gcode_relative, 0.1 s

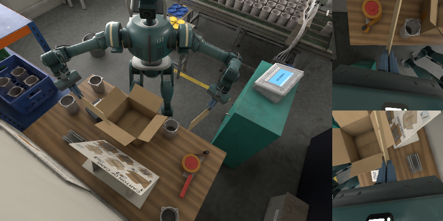R 455 -346 332, 33 37 -87, 76 -65 1, 2. L 490 329 282, 29 -31 -91, -73 -68 0, 2. Base. Camera 1010 45 1099, -52 5 -85, 2 100 4

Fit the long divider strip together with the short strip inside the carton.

T1 G91 G1 X-6.6 Y25.5 Z-1.5 A-0.3 B0.4 C-0.7 S0.0
T2 G91 G1 X0.0 Y0.0 Z0.0 A0.0 B0.0 C0.0 S0.0
